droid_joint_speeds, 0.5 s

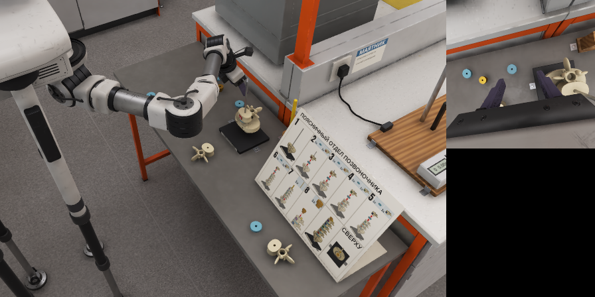R joints 62 92 -94 112 -108 70 53, 786 -52 140, 39 0 -92, 0 -100 0, 67. Torso joints 624. Base. Camera 80 -1032 1171, 36 55 -75, 84 -54 1

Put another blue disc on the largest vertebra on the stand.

[-0.40, -0.18, -0.16, -0.56, 0.17, 0.05, -0.21, 0.46, 0.000, 0.000, 0.000, 0.000]
